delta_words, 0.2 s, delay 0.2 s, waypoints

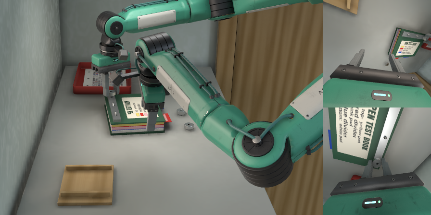R -139 602 1546, -1 100 0, -79 0 -61, 27. L -20 546 1246, -7 93 37, -18 -38 91, 75. Base. Camera 668, 1 39 92, 100 -3 0

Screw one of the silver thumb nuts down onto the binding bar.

R right 0 cw 28 close 3 L away 1 tipaway 1 B500500500
